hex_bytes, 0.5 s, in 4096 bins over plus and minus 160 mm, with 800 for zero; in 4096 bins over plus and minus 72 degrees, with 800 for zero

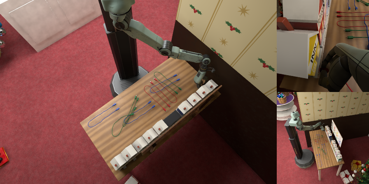R 533 1456 651, 56 79 -26, -79 41 -45, 0, tips 18 41 128, 25 67 132, 8 55 76, -14 52 67. Base. Camera 1485, -4 92 38, 100 4 0

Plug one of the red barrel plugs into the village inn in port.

800800800800800800FFF800800800800800800800800800800800800800800800
